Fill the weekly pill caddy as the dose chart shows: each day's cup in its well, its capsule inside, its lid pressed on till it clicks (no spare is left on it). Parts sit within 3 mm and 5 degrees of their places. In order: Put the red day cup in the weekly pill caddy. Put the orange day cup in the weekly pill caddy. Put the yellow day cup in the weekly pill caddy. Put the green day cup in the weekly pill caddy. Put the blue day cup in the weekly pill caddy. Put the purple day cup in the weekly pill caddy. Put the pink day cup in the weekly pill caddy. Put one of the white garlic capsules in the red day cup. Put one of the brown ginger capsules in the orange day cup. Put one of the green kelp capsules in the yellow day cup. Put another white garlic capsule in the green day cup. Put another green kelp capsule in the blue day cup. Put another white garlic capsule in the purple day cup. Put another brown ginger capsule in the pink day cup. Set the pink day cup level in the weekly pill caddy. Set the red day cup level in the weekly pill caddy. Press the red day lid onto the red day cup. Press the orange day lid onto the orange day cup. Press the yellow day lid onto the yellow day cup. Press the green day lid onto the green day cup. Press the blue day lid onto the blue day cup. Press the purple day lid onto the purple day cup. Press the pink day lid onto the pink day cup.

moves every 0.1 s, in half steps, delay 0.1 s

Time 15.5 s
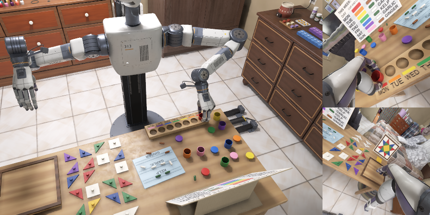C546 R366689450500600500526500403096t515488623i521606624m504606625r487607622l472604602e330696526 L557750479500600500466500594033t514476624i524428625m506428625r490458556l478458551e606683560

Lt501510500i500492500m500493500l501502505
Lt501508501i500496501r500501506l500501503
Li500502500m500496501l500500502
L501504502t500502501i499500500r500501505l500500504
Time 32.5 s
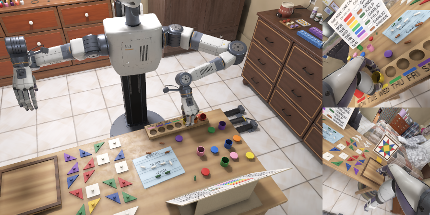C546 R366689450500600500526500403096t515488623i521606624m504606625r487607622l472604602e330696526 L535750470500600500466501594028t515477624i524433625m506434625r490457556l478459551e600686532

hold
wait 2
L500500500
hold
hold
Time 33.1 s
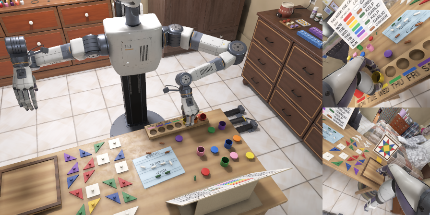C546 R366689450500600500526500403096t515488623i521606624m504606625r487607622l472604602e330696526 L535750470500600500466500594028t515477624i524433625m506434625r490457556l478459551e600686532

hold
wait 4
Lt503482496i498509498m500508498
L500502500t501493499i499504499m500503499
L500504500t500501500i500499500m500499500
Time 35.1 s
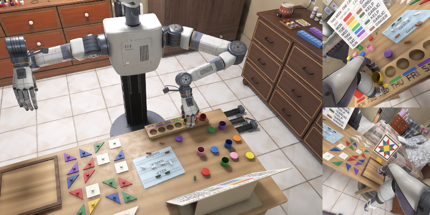C546 R366689450500600500526500403096t515488623i521606624m504606625r487607622l472604602e330696526 L535749470500600500466500594051t516489624i524423625m506423625r490460566l479461558e600685532

L515446476t500496500
L531448452t500494500
L551464421
L562484407
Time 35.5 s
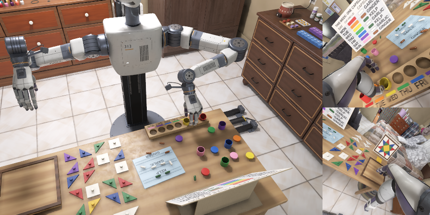C546 R366689450500600500526500403096t515488623i521606624m504606625r487607622l472604602e330696526 L540740463500600500466501594046t516484624i524423625m506423625r490460566l479461560e601681533

L568498397t499499500
L568500397
L569500396e489496474
L569500396e485492467
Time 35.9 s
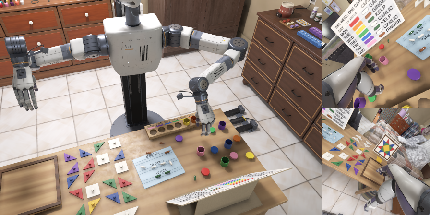C546 R366689450500600500526500403096t515488623i521606624m504606625r487607622l472604602e330696526 L554739444500600500466500594046t515484624i524423625m506423625r490460566l479461560e599680530

L569500396
L568500397500500500500
L565502400
L561502405
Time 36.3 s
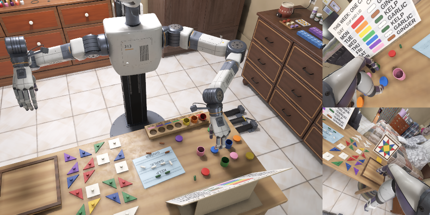C546 R366689450500600500526500403096t515488623i521606624m504606625r487607622l472604602e330696526 L567739424500600501466499594046t515484624i524423625m506423625r490460566l479461560e595680522

L552510418
L541518436
L527528461
L513530482
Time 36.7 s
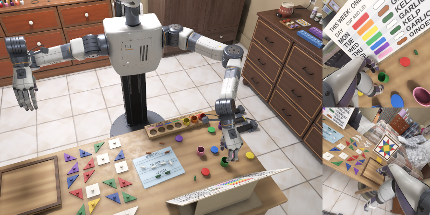C546 R366689450500600500526500403096t515488623i521606624m504606625r487607622l472604602e330696526 L576742411500600501466499594046t515484624i524423625m506423625r490460566l479461560e590682514

L503524496
hold
hold
hold
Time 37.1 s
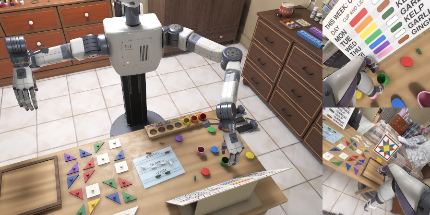C546 R366689450500600500526500403096t515488623i521606624m504606625r487607622l472604602e330696526 L576745411500600500466500594046t515484624i524423625m506423625r490460566l479461560e589683514

hold
L500518500
L499532498
L499540498
L500532500
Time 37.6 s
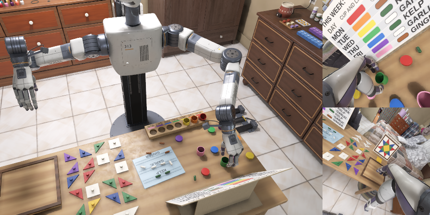C546 R366689450500600500526500403096t515488623i521606624m504606625r487607622l472604602e330696526 L576749411500600500466500594046t515484624i524423625m506423625r490460566l479461560e589685513

L501520502
hold
L500502500
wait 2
Lt500489500i500511500m501511500
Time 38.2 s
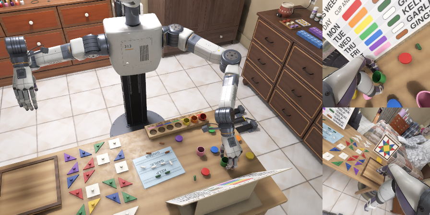C546 R366689450500600500526500403096t515488623i521606624m504606625r487607622l472604602e330696526 L576752411500600500466500594046t515484624i524423625m506423625r490460566l479461560e589687513

Lt501494500i500503500m500503500
Lt500497500i500504500m500503500
Lt500499500i500503500m500502500
Lt501489498i499508499m500508498r500500498l500500498
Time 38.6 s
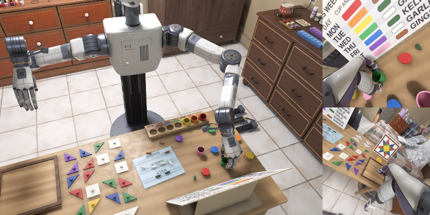C546 R366689450500600500526500403096t515488623i521606624m504606625r487607622l472604602e330696526 L576752411500600500466500594034t515478624i524429626m506428625r490460566l479461560e589687513

Lt502480495i499511497m500511496r500500497l501500497
Lt502477493i498513496m500510496r500500497
Lr500500497l501499497
L500488500t502484496i499511497m500507498r500500497
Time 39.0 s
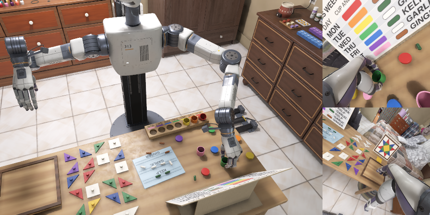C546 R366689450500600500526500403096t515488623i521606624m504606625r487607622l472604602e330696526 L576752411500600500466500594028t515475624i524431625m506433624r490460563l479461557e589687513

L500468500i499511498r500500497l500500498
L491444509r500500497l500500498
L476430528m499506498l500500498
L455436553r500499497l500499498
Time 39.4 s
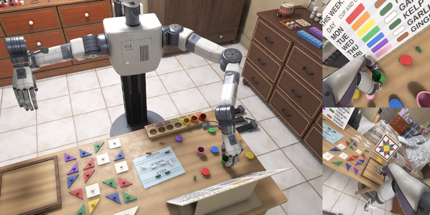C546 R366689450500600500526500403096t515488623i521606624m504606625r487607622l472604602e330696526 L575745412500600500466500594028t515475624i524431626m507433624r490460559l479460554e590683515

L435462575
L422486588t502482495i498512497m500507498l500499499
L418498593t503479494i498513496m500508497r499499499l500499499
L418500593t503477493i498514496m500509497e519492528
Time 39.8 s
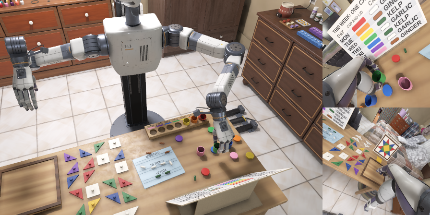C546 R366689450500600500526500403096t515488623i521606624m504606625r487607622l472604602e330696526 L563738426500600500466501594028t515475624i524431626m506433624r490459557l478459552e595680522

L417502596r500499499e511492521
L417502596r500498499
L417502596
L417500591
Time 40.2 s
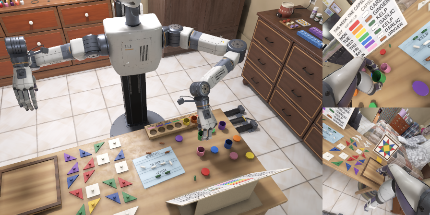C546 R366689450500600500526500403096t515488623i521606624m504606625r487607622l472604602e330696526 L547738443500600499466501594028t515475624i524431626m506434624r490457556l478458551e597679526

L422502588
L427504581
L436506572
L448514556
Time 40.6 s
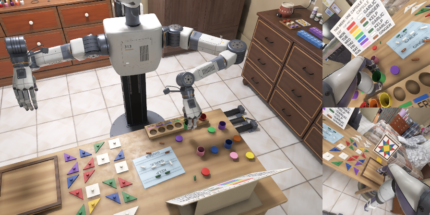C546 R366689450500600500526500403096t515488623i521606624m504606625r487607622l472604602e330696526 L532738459500600499466501594028t515475624i524431626m506434624r490457556l478458551e596680523

L463524542t503482495i498512497m500506498
L477528526t502485496i498510497m500505499
L489528513
L496520505
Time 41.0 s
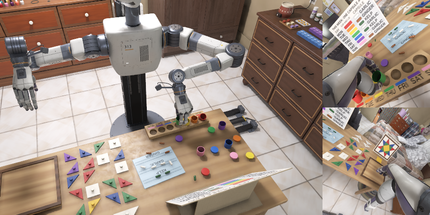C546 R366689450500600500526500403096t515488623i521606624m504606625r487607622l472604602e330696526 L526743466500600500466500594028t515475624i524431626m506433625r490457556l478458551e594683521

hold
hold
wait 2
L498504501
L496508502
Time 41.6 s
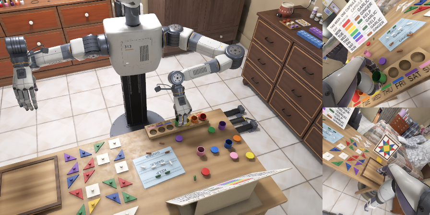C546 R366689450500600500526500403096t515488623i521606624m504606625r487607622l472604602e330696526 L525744467500600500466500594028t515475624i524431625m506433625r490457556l478458551e594684520

L496512502
L498512501
L500512500
L500512500
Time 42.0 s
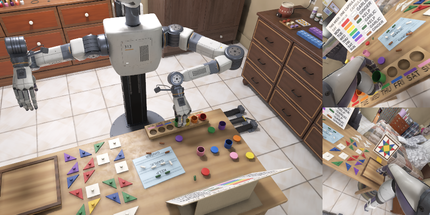C546 R366689450500600500526500403096t515488623i521606624m504606625r487607622l472604602e330696526 L525747467500600500466500594028t515475624i524431625m506433625r490457556l478458551e594685520

L502512499
L500514500t503483496i499511498m500507498e499500498
L498516501t504480495i499512497m500508497
L499498498t505478494i498513496m500509496
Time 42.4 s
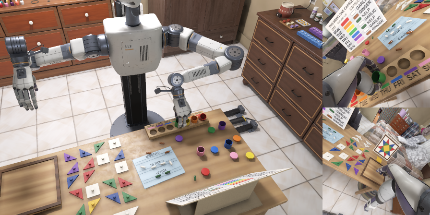C546 R366689450500600500526500403096t515488623i521606624m504606625r487607622l472604602e330696526 L525748467500600500466500594028t513475624i524431625m506433625r490457556l478458551e594685520

L497496499t506477493i498514496m500510496
hold
Lt503477493
hold
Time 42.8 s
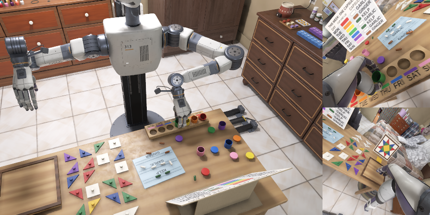C546 R366689450500600500526500403096t515488623i521606624m504606625r487607622l472604602e330696526 L525748467500600500466500594028t515475624i524431625m506434624r490457556l478458551e594685520

hold
L498502501t503479495i498513497m500507498
L498506501t503477493i498514496m500508497
L498510501
